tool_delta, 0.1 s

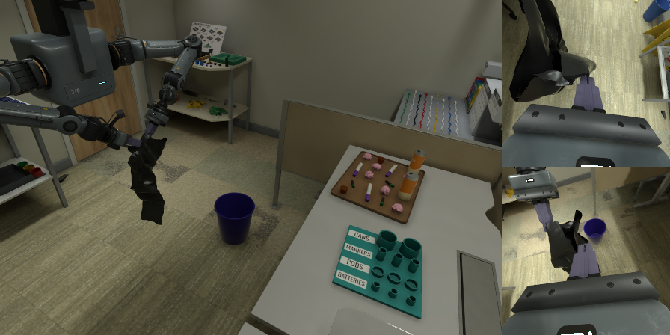R -437 609 1063, 46 61 65, 82 -1 -57, 2. L -454 670 1232, -43 75 -51, -82 -8 57, 2. Base. Camera 1581, 2 56 83, 100 -4 0

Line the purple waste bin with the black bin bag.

R494498493501498499498 L487500474503491505498 B500500500
